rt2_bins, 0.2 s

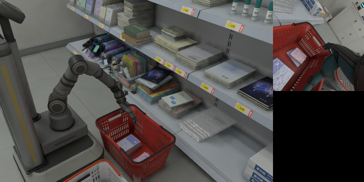R 417 -178 340, -7 0 -100, 6 -100 0, 81, tips 13 -31 89, 18 110 90, 4 110 91. Base. Camera -285 -1176 1378, 51 65 -56, 79 -61 0

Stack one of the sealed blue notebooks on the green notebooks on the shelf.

0 129 128 126 128 128 128 0 128 128 128 128 128 128 128 128 128 128 128 128
